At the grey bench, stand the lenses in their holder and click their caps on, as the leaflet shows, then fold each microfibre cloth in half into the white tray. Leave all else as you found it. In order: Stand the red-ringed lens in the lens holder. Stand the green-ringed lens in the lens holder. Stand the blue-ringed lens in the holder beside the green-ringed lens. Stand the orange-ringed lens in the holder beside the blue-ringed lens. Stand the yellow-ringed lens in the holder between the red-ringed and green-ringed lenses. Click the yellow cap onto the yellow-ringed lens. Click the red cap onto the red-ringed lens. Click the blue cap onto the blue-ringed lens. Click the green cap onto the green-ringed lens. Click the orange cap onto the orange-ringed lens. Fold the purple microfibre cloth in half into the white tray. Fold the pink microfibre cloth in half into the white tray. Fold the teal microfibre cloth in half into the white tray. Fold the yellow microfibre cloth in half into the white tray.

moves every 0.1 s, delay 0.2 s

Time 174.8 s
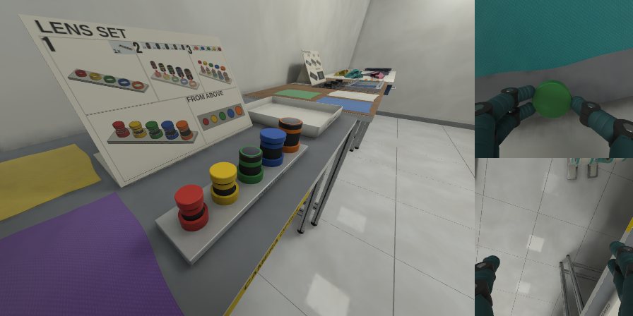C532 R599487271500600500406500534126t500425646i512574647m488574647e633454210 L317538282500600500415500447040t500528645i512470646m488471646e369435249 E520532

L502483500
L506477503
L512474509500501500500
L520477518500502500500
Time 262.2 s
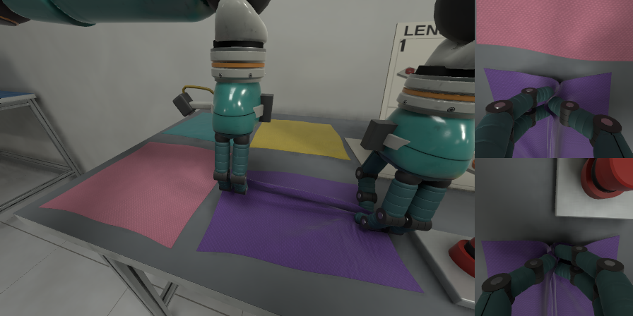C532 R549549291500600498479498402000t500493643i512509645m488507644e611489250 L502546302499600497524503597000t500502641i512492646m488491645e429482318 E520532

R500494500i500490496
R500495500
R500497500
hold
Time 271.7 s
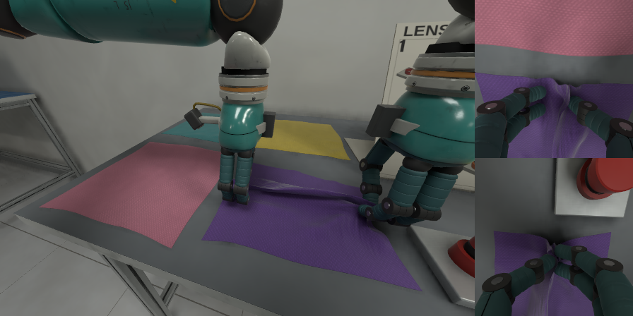C532 R549545291500600498479498402000t500493643i512509646m488507644e612488251 L504551304500600498529502596025t500525646i512483647m488484646e430486318 E520532

Li500501499m500505500
Lm500506500
Lm500505500
Lm500505500
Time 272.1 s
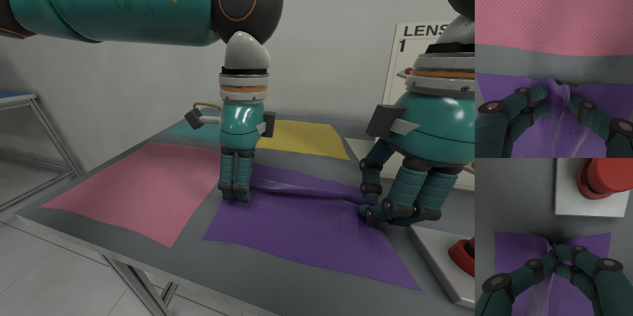C532 R549545291500600498479498402000t500493643i512509646m488507644e612488251 L504552305500600498529502596021t500524645i512484647m488489647e430486318 E520532

Lm500506499
Lm500507499
Lt500496499i500502499m500504498
Lt500493498i500505499m500504498
Lt500491498i500506498m500503498
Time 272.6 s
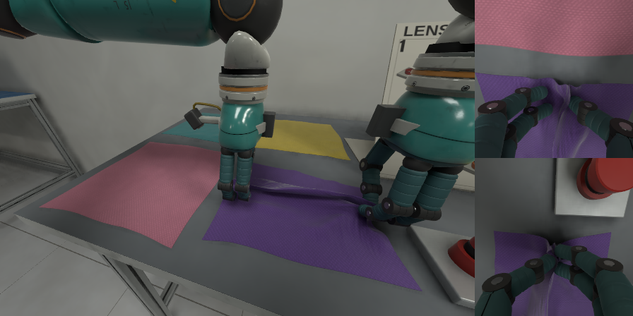C532 R549545291500600498479498402000t500493643i512509646m488507644e612488251 L504552304500600498529502596018t500525645i512485646m488494647e430486318 E520532

hold
Li500503499m500502499
Lt500496499i500503500m500502500
Lt500496499m500503500
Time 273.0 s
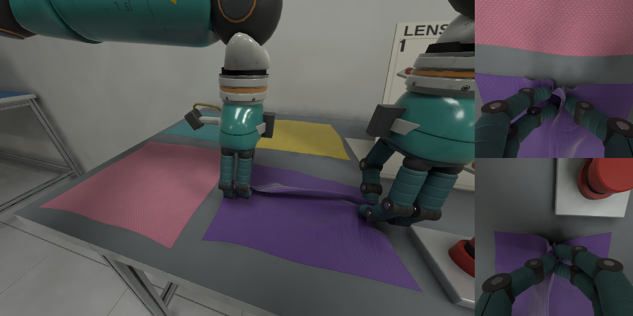C532 R549545291500600498479498402000t500493643i512509646m488507644e612488251 L504552305500600498529502596009t500519644i512490645m488497645e430486318 E520532

hold
Lt500496499i500502499m500503499
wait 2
Li500502500
Lm500501500
Lt500495499i500503500m500503499
Lt500490497i500506498m500506498
Lt500490496i500507497m500507497
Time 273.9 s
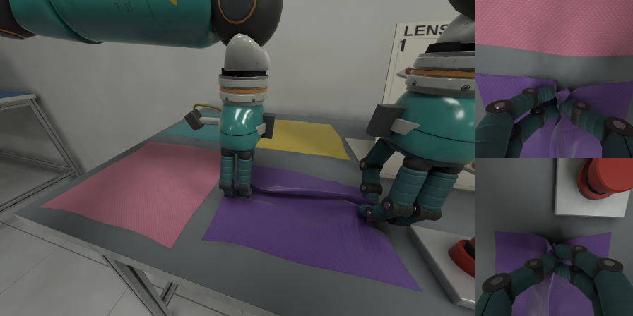C532 R549545291500600498479498402000t500493643i512509646m488507644e612488251 L504552304499600498529502596000t500515643i512494645m488501644e430486317 E520532

L500500499t500490496i500506497
Li500505498m500508496
L500499500
hold
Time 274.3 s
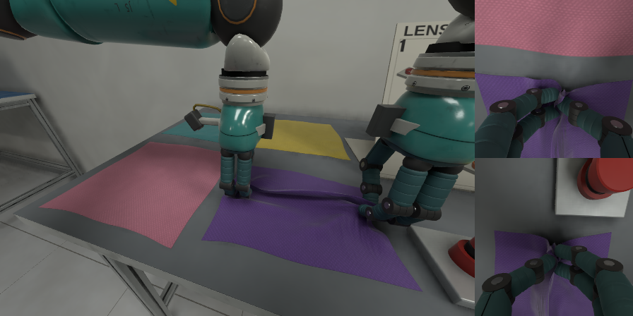C532 R549545291500600498479498402000t500493643i512509646m488507644e612488251 L504552304499600498529502596000t500512643i512498643m488501645e430486318 E520532

hold
L500499500
hold
hold
hold
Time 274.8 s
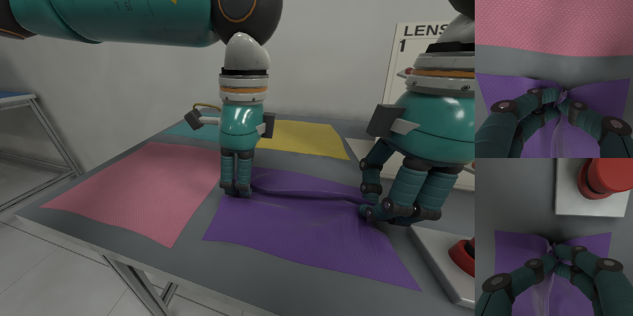C532 R549545291500600498479498402000t500493643i512509646m488507644e612487251 L504552304499600498529502596000t500512643i512499643m488501645e430486318 E520532

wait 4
L500498500
L500495500
L500494500
L500494499
L500494499
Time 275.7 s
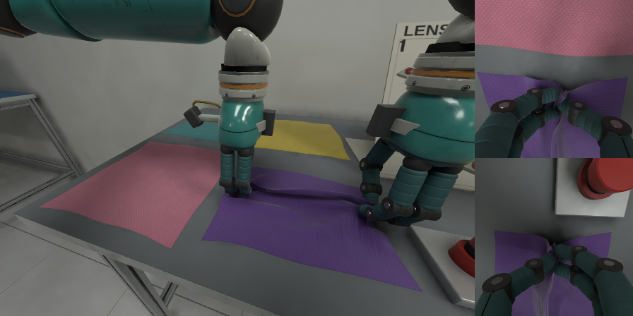C532 R549545291500600498479498402000t500493643i512509646m488507644e612488251 L504550304499600498529502596000t500512643i512499643m488501645e430485318 E520532

L500494500
L500494500
L499495499
hold
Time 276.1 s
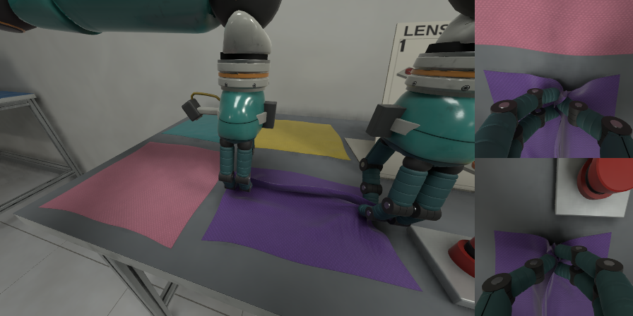C532 R549545291500600498479498402000t500493643i512509646m488507644e612488251 L504548304499600498529502596000t500512643i512499643m488501645e430484318 E520532

L500499500
hold
hold
hold
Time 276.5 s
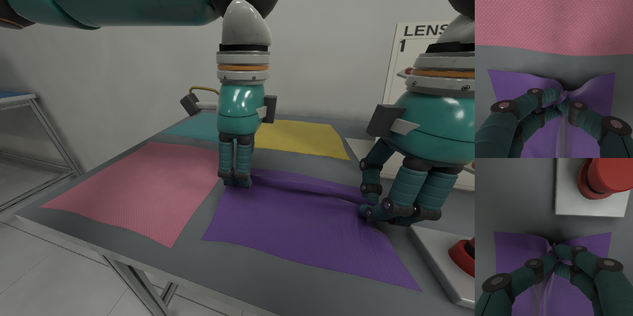C532 R549545291500600498479498402000t500493643i512509646m488507644e612488251 L503546304499600498529502596000t500512643i512499643m488501645e430483318 E520532

L501503502
L501505504499501500500
L501505504
L502505504499501500500
L502505504
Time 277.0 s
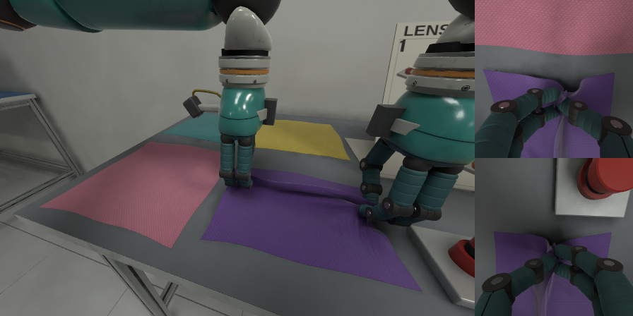C532 R549545291500600498479498402000t500493643i512509646m488507644e612488251 L504548305499600497530503595000t500512643i512499643m488501645e430484318 E520532

L502505504499501501500
L502504504
L501504503
L501503502
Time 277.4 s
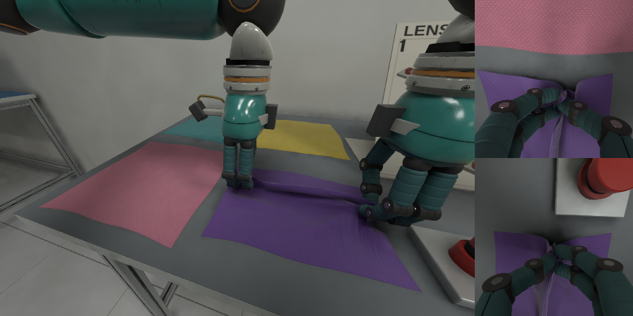C532 R549545291500600498479498402000t500493643i512509646m488507644e612488251 L505550307498600495531505595000t500512643i512499643m488501645e431485318 E520532

L501503501
L500503501
L500503501
hold
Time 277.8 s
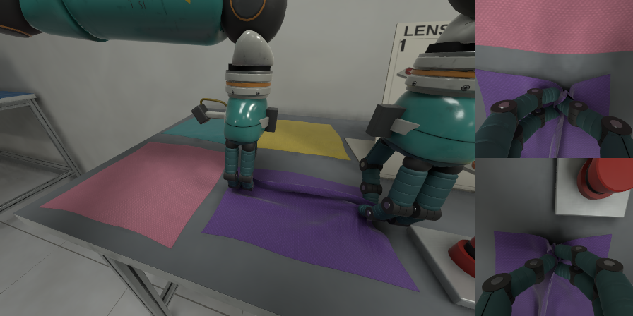C532 R549545291500600498479498402000t500493643i512509646m488507644e612488251 L505551307498600495531505595000t500512643i512499643m488501645e432485318 E520532

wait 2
Lt500493498i500501500m500505498
Lt500504500i500488502m500490501
Lt500516502i500477503m500476502
Lt500521503i500473503m500471502
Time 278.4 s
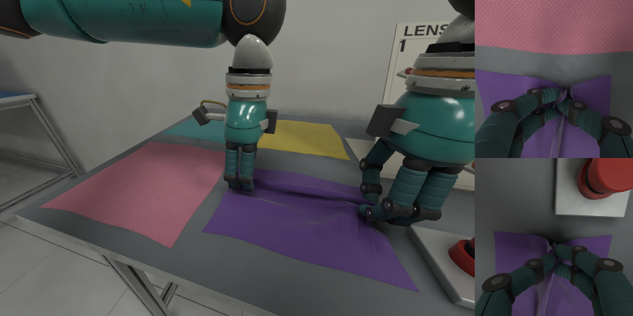C532 R549545291500600498479498402000t500493643i512509646m488507644e612488251 L505552308498600496531505595000t500512643i512497644m488500645e432486318 E520532

Lt500517502i500479502m500475501
Lt500514501
Lt500511501i500492500
Lt500510501i500497500
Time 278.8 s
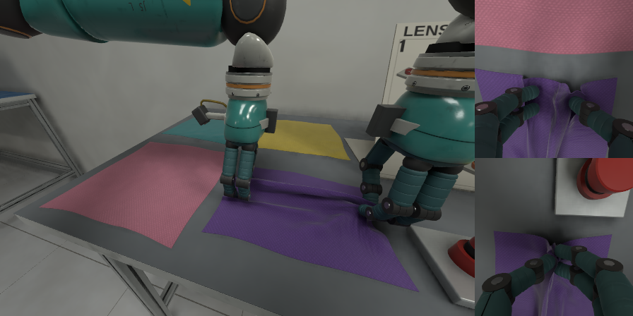C532 R549545291500600498479498402000t500493643i512509646m488507644e612488251 L505552307498600496531505595041t500529645i512471647m488471647e432486318 E520532

Li500499500
Lt500507501
L500501501499500500500
Lt500500501i500502500m500502500
L501502502t500495499i500505499m500505499
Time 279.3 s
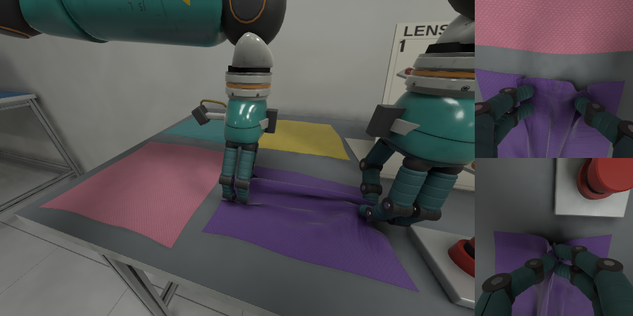C532 R549545291500600498479498402000t500493643i512509646m488507644e612488251 L505551307498600496532505595049t500534645i512468647m488468646e432486318 E520532

Lt500491499i500507499m500507499
hold
L500501500t500496500m500503500
Lt500498500
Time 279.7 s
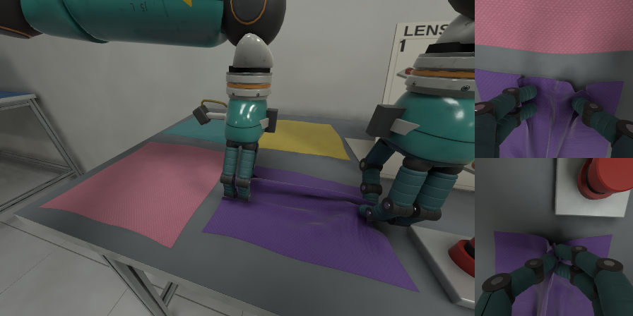C532 R549545291500600498479498402000t500493643i512509646m488507644e612488251 L505552308499600495531505595039t500529644i512473646m488473646e432486318 E520532

L500500500
hold
Lt500500501
hold
L501501500i500500501m500499501
Lm500500501
hold
L500501500
Li500501500m500501500
hold
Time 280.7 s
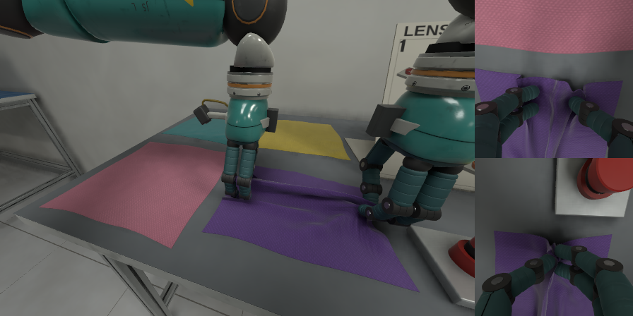C532 R549545291500600498479498402000t500493643i512509646m488507644e612488251 L505551308498600495531505595034t500527645i512475647m488475647e432486318 E520532

hold
L500499500500500500500
L500497500501500500500
L501496500i500499500m500499500
L501495500501500499500
L500496498501500499500
L499498497e499495501
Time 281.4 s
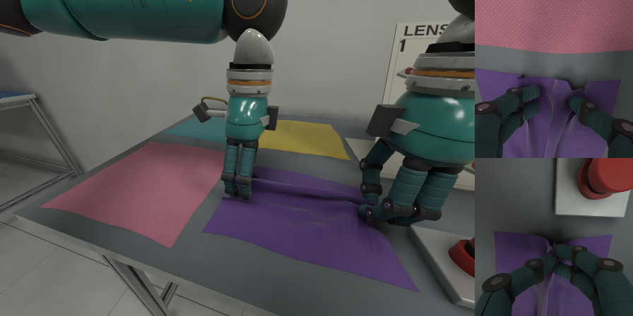C532 R549545291500600498479498402000t500493643i512509646m488507644e612488251 L505550308498600496531504595035t500527645i512475647m488475647e432485318 E520532

L499499496501500500500
L499499496
L498500496
L498501496
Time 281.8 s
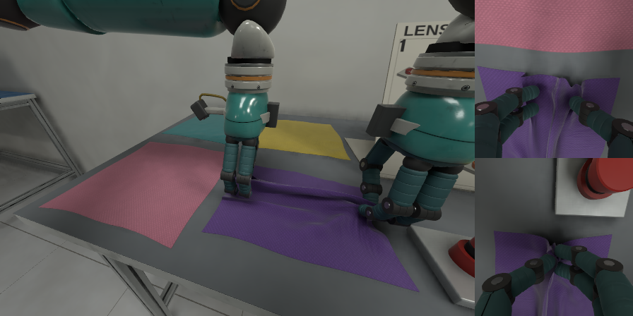C532 R549545291500600498479498402000t500493643i512509646m488507644e612488251 L505549307499600498531502595036t500527645i512475647m488475647e432483318 E520532

hold
L500500499
hold
hold
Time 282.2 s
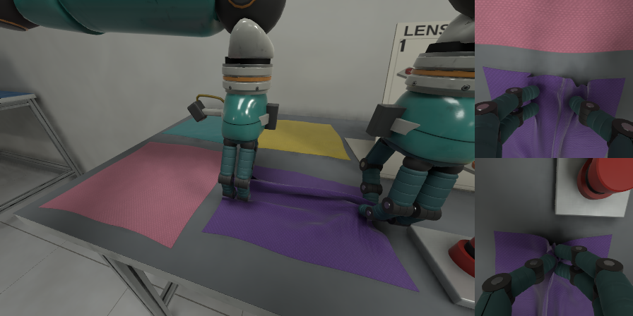C532 R549545291500600498479498402000t500493643i512509646m488507644e612488251 L505549305499600498531502595036t500527645i512475647m488475647e431484318 E520532

L500502500
L500504500
L500505500
L500504500
L500504500
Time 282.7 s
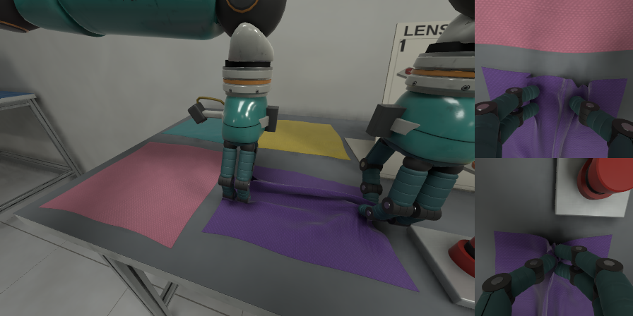C532 R549545291500600498479498402000t500493643i512509646m488507644e612488251 L505550305499600498531502595036t500527645i512475647m488475647e431484318 E520532

L500503500
L500502500
L500503500t500499500
L500504500
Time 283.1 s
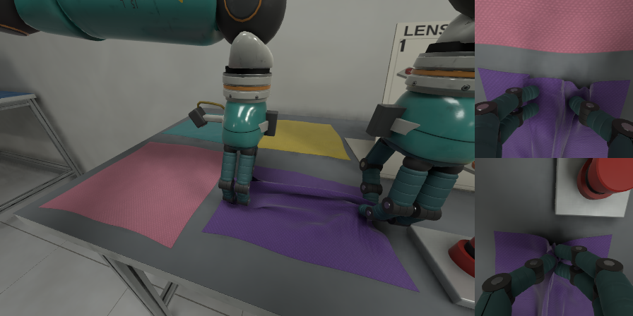C532 R549545291500600498479498402000t500493643i512509646m488507644e612488251 L505551305499600498531502595036t500527645i512475647m488474647e431485318 E520532

hold
L500504500
Lm500501500
hold
Lt500500501
Li500501500
Lt500496501i500505500m500505500
L500505498t500495500
L499505496t500495500i500505500m500505500
L498505494t500499500i500506500m500505500
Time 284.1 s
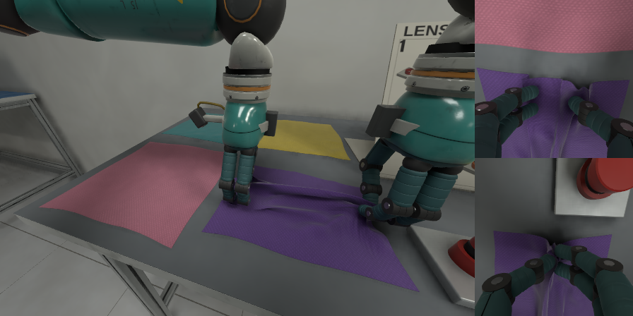C532 R549546291500600498479498402000t500493643i512509646m488507644e612488251 L505552306500600498531502595034t500526646i512474647m488475647e431485318 E520532

L498505494i500506500m500505500
L498505493i500506500m500505500
L498505493t500497499i500506500m500505500
L498505493t500497499i500506500m500505500
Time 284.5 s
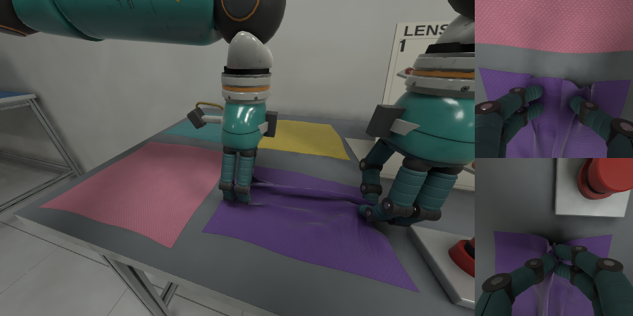C532 R549546291500600498479498402000t500493643i512509646m488507644e612488251 L504551305500600499531501595031t500529646i512480647m488482647e431485318 E520532

L497505493t500497499i500506500m500505500
L497505493t500498499i500506500m500505500
L498504494t500498499i500505500m500505500
Lt500498499i500505500m500505500
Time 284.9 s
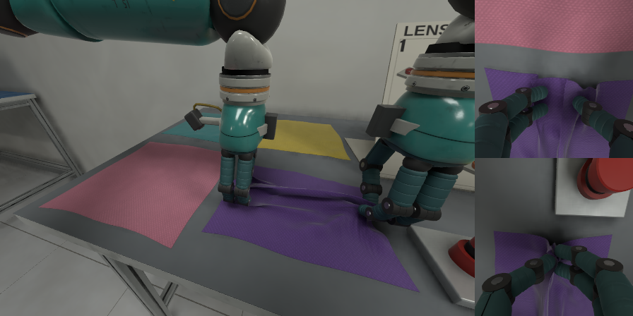C532 R549545291500600498479498402000t500493643i512509646m488507644e612488251 L504551303500600499531501595029t500532646i512486647m488487647e431485318 E520532

L499504497t500499499i500505500m500505500
Lt500499500i500505500m500505500
Lt500499500i500505500m500505500
Lt500499500i500505500m500505500
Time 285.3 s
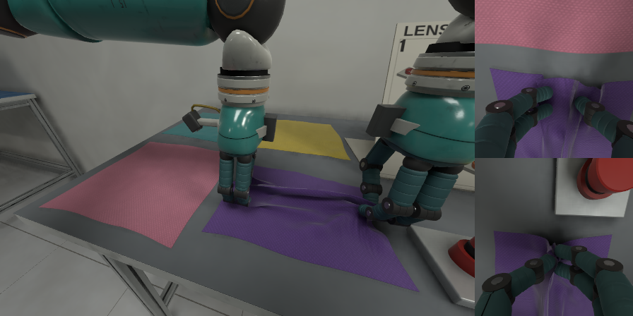C532 R549545291500600498479498402000t500493643i512509646m488507644e612488251 L504552302500600499531501595025t500534646i512491647m488492647e431486318 E520532

Lt500499500i500506500m500506500
Li500506500m500501500
Lt500493499i500505498m500505498
Lt500487497i500509495m500509495
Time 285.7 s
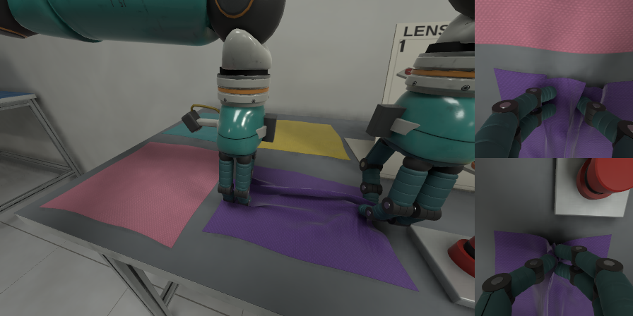C532 R549545291500600498479498402000t500493643i512509646m488507644e612488251 L503551301499600498531502595022t500535646i512495647m488496647e431486318 E520532

Lt500483496i500513494m500512494
Lt500485496m500510495
Li500507497
Lt500492498i500505498m500504499
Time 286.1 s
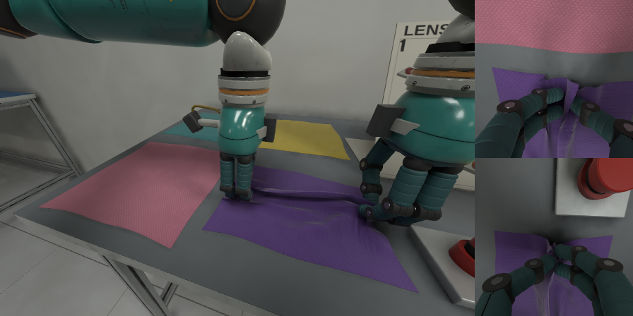C532 R549545291500600498479498402000t500493643i512509646m488507644e612488251 L504552302499600498531502595002t500524643i512505643m488506642e431486318 E520532

hold
Lt500492498
L499501499t500491498
L499500499
hold
L500499500t500491497
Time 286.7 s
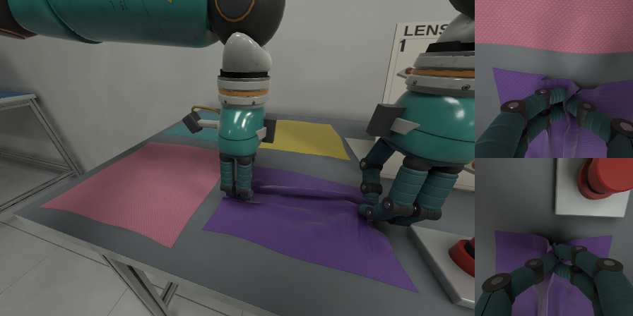C532 R549545291500600498479498402000t500493643i512509646m488507644e612488251 L504552301500600498531502595000t500522643i512506643m488507643e431486318 E520532

L500498500
L500498501
L500497501
L500496502
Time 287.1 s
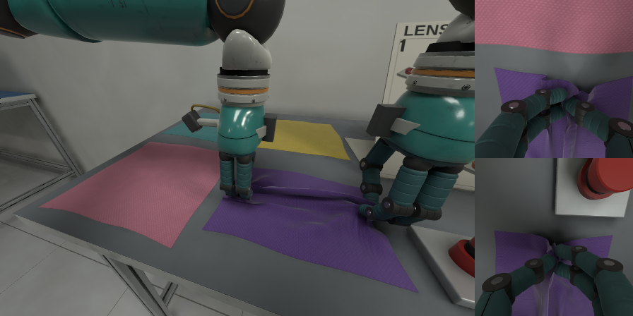C532 R549545291500600498479498402000t500493643i512509646m488507644e612487251 L503551301499600498531502595000t500520643i512507643m488507643e431486318 E520532

L500495502
L501495502
L501494502
L501494503
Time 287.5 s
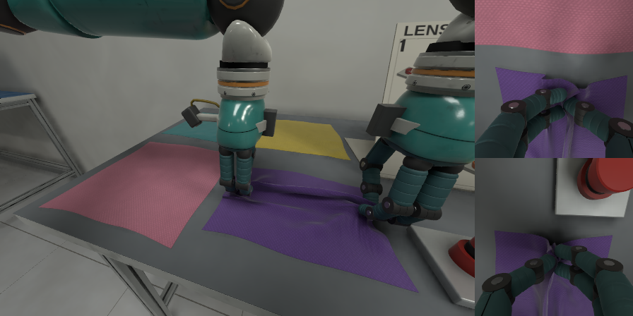C532 R549545291500600498479498402000t500493643i512509646m488507644e612487251 L503550302499600498531502595000t500520643i512507643m488507643e431485318 E520532

L500495503
L500496502
L500497501
hold
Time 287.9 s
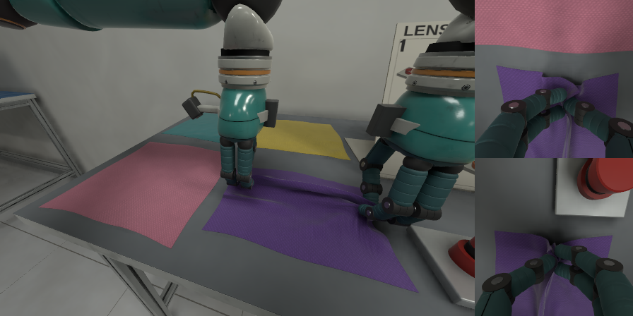C532 R549545291500600498479498402000t500493643i512509646m488507644e612488251 L504547303499600498531502595000t500520643i512507643m488507643e431483318 E520532

hold
hold
R500494500500501500500 L500494500
R500487500501503500500 L500487500501500500500
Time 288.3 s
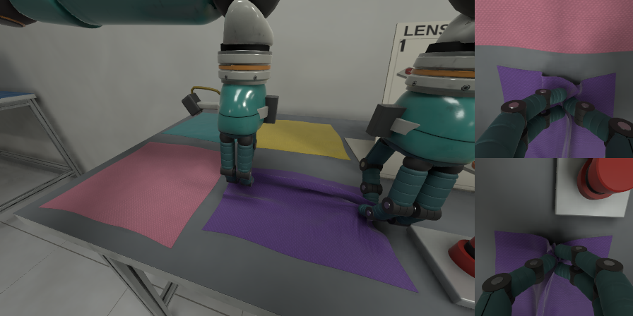C532 R549545291500600498479498402000t500493643i512509646m488507644e612487251 L504546303499600498531502595000t500520643i512507643m488507643e431483318 E520532

R501482501502503500500 L500482500502501499500
R501480500502503499500 L500480500503501499500
R500478500503504499500 L499478500503501499500
R501478501503504499500 L499478501
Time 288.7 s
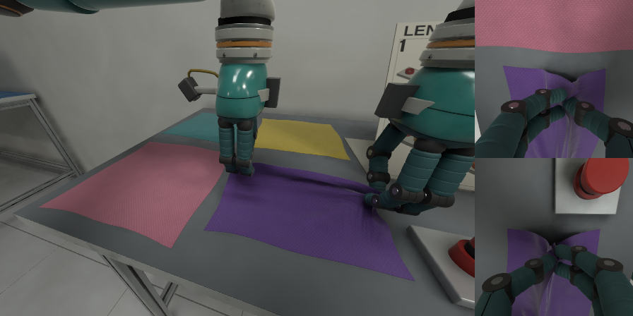C532 R549539291500600500476500403000t500493643i512509646m488507644e612485251 L504540304500600500532500595000t500520643i512507643m488507643e430480319 E520532

R501478502502504499500 L500478502502500500500
R502478504502504500500 L502478504503501499500
R503480506503503500500 L502480506503501499500
R503480507504503499500 L502480507504501499500
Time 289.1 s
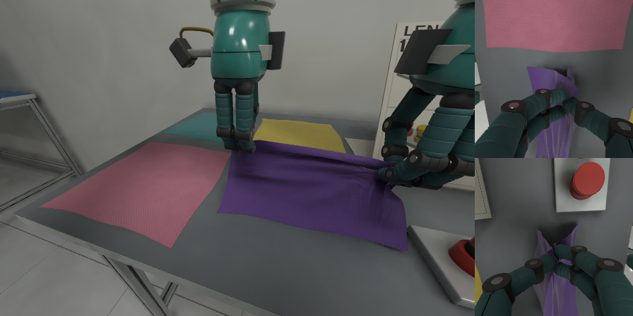C532 R550529291502600504470504405000t500493643i512509646m488507644e613480252 L504530305501600504533496594000t500520643i512507643m488507643e430474319 E520532

R503479509506502497500 L503480510507500498500
R504480512509501496500 L504480513509500497500
R506480515510500496500 L506481515510500496500
R507480517510500497500 L507481517510500496500
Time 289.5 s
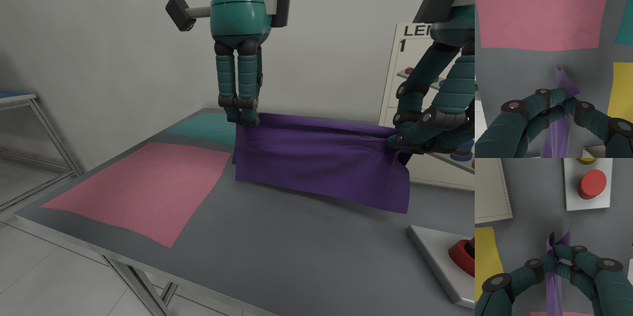C532 R552519296505599514467515407000t500493643i512509646m488507644e613473253 L505520309505599514533485593000t500520643i512507643m488507643e430468320 E520532

R507481518510501497500 L507482519510501496500e501486499
R507482519511501496500 L507483520510501497500
R507483518510500496500 L506484519510500497500
R506485516508500497500 L506486516509500497500
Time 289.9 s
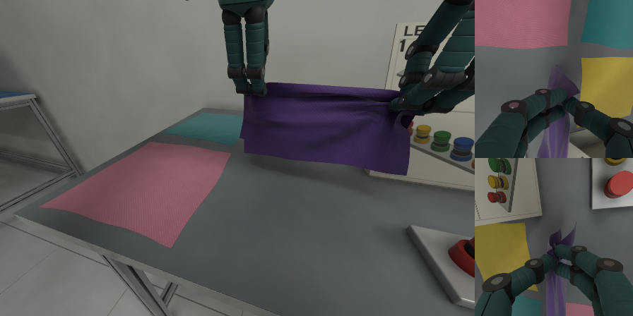C532 R554512303510596527467529410000t500493643i512509646m488507644e614470253 L508513317510596527533471590000t500520643i512507643m488507643e430464320 E520532

R505487512507500498500 L505489513507500497500
R503491508505500498500 L504492509505500498500
R501496505503500499500 L502495505
R500499502
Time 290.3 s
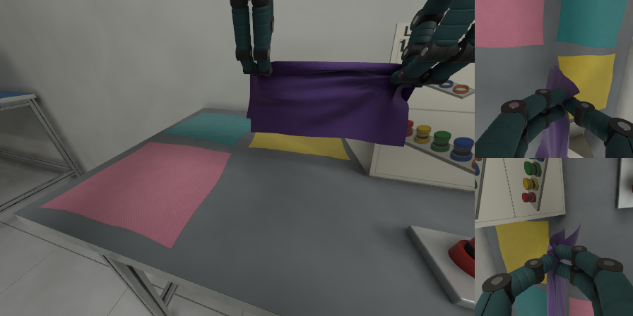C532 R557505309514591538468541414000t500493643i512509646m488507644e614466253 L511508324514591538532459586000t500520643i512507643m488507643e430461320 E520532

hold
hold
hold
hold
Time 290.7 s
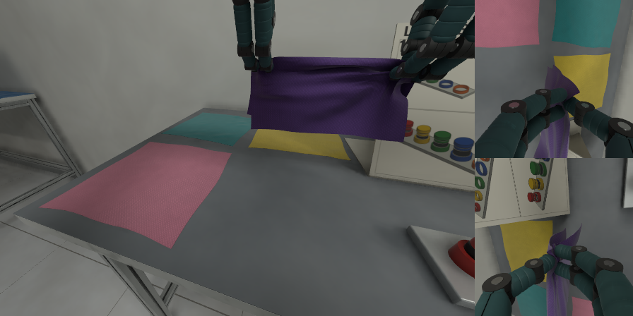C532 R557505310515591539469542415000t500493643i512509646m488507644e613466253 L511507325514591540532458585000t500520643i512507643m488507643e430460320 E520532

hold
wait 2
E498501
E482507
E455518
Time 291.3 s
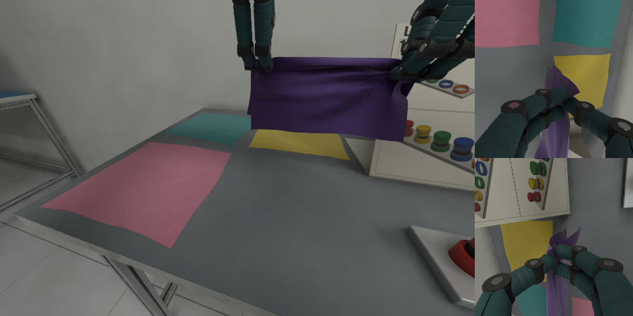C532 R557505310515591540469542415000t500493643i512509646m488507644e613466253 L511507324514591539532458585000t500520643i512507643m488507643e430460320 E520532

E431527
E426530
E444523
hold
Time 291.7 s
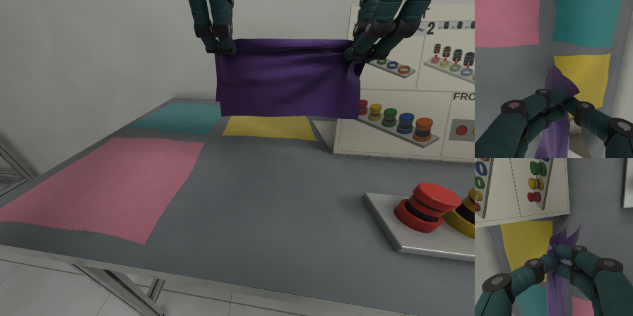C536 R544497314509591541481542411000t500493643i512509646m488507644e608458265 L497499321508591541519458589000t500520643i512507643m488507643e417453304 E509536

hold
hold
hold
hold
